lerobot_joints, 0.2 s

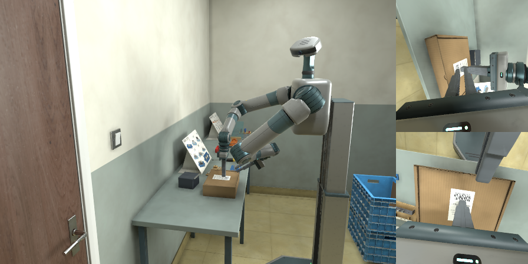R joints 74 26 -112 100 68 -65 82, 531 -110 97, 0 0 -100, 0 100 0, 0. L joints 50 -1 -118 112 -6 -115 25, 437 -84 152, 83 -1 -55, 55 0 83, 13. Torso joints 939. Base. Camera 299 1650 775, 22 -95 -21, -98 -22 -1
{"right_j1.pos": 73.8, "right_j2.pos": 25.9, "right_j3.pos": -112.0, "right_j4.pos": 99.5, "right_j5.pos": 68.4, "right_j6.pos": -65.0, "right_j7.pos": 81.6, "right_grip.pos": 0, "left_j1.pos": 50.4, "left_j2.pos": -0.7, "left_j3.pos": -117.6, "left_j4.pos": 111.9, "left_j5.pos": -5.9, "left_j6.pos": -114.9, "left_j7.pos": 25.1, "left_grip.pos": 10, "t1.pos": 939.1, "forward.pos": 0.0, "left.pos": 0.0, "turn_left.pos": 0.0}

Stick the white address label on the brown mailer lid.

{"right_j1.pos": 73.1, "right_j2.pos": 26.7, "right_j3.pos": -112.7, "right_j4.pos": 103.6, "right_j5.pos": 65.8, "right_j6.pos": -65.6, "right_j7.pos": 85.4, "right_grip.pos": 0, "left_j1.pos": 46.1, "left_j2.pos": 6.0, "left_j3.pos": -107.8, "left_j4.pos": 121.1, "left_j5.pos": -7.1, "left_j6.pos": -116.3, "left_j7.pos": 14.3, "left_grip.pos": 41, "t1.pos": 938.6, "forward.pos": 0.2, "left.pos": -0.1, "turn_left.pos": 0.0}
